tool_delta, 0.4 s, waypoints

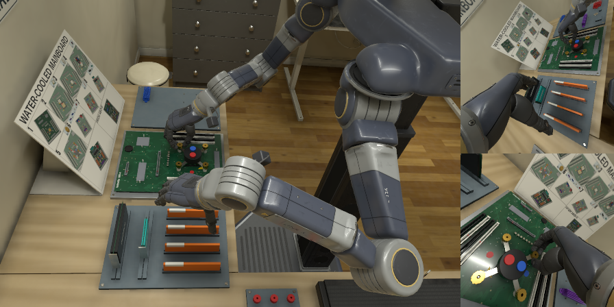R -72 782 782, 0 100 0, -100 0 -5, 12, tips 12 34 124, 24 60 125, 7 61 125, -10 43 56, -22 42 51. L -14 633 436, 0 100 0, 75 0 -66, 96, tips 15 12 123, 21 -106 124, 4 -106 125, -13 -107 122, -28 -104 102. Base. Camera 825, 8 72 69, 99 -10 0

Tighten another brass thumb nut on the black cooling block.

R498500500500500429506t500497500i500503500m499502500r500500501l501499501 L500500500 B500500500
